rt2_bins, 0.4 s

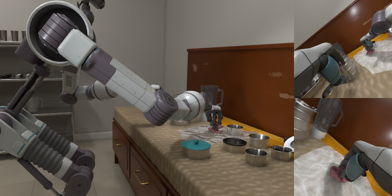R 923 237 606, 30 17 -94, 81 48 35, 0, tips 19 39 152, 29 57 153, 6 58 153. L 597 359 724, 48 12 -87, -85 -19 -50, 42, tips 22 -27 153, 30 -89 155, 6 -90 154. Base. Camera 278 -1213 1012, 14 98 -16, 99 -14 1

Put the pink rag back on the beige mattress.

0 128 128 121 128 128 128 255 128 128 128 128 128 128 128 128 128 128 128 128 128 128 128 165 128 128 128 128 128 128 128 128 128 128 128 128
